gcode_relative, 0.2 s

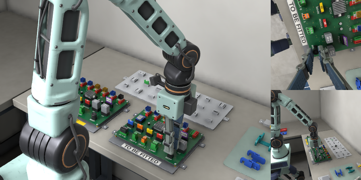R 341 -95 56, -1 0 -100, 100 5 -1, 15. Base. Camera -336 -493 749, 66 51 -55, 63 -78 3

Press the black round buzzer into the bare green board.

G91 G1 X0.4 Y0.2 Z-0.1 A0.0 B0.0 C0.0 S8.8
